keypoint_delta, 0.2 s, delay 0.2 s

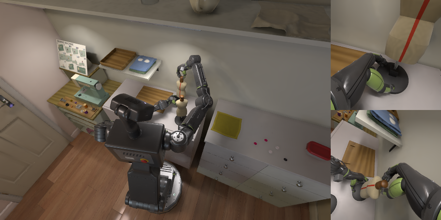R 71 826 949, 1 100 -1, -67 1 74, 23, tips 14 28 125, 24 65 125, 7 66 125, -10 40 66, -21 39 59. L 40 1120 942, 73 68 12, 9 9 -99, 66, tips 15 -6 124, 24 -87 125, 6 -88 125, -10 -40 66, -21 -39 60. Base. Camera 1147, -6 80 60, 100 7 0

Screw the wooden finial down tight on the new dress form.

R498501503469500508530499495t502519494i499491498m499491497r500500495l500500497 L500509500497501516499504486t493491500i500500500m498503500r500500500l500500500 B500500500
